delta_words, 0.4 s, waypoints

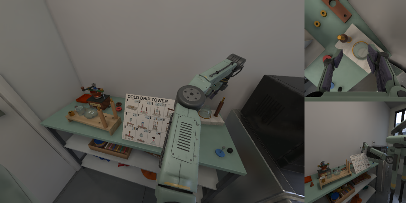R 371 371 577, -14 97 21, 83 0 56, 61. Base. Camera 1347, 0 57 82, 100 0 0

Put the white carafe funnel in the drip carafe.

R left 138 up 63 near 20 tipaway 0 B500500500
